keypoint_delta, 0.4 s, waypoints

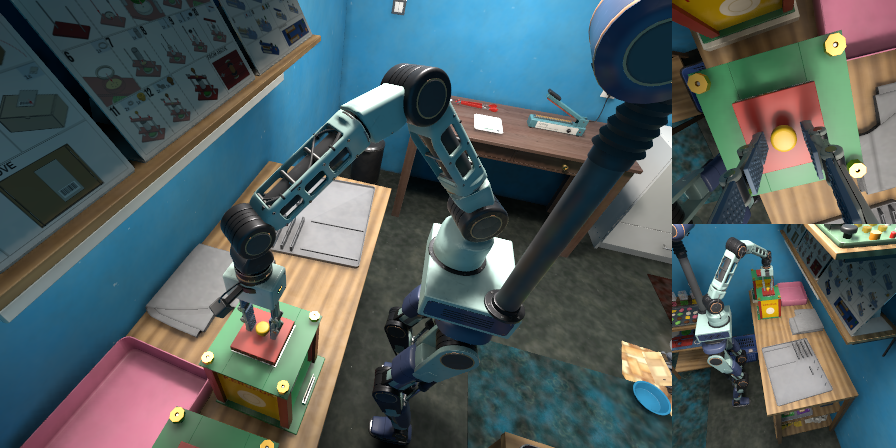R -110 661 382, 0 100 0, -95 0 32, 44. Base. Camera 928, 5 68 73, 100 -7 0

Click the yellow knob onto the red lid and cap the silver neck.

R500483500502499499502500499 B500500500
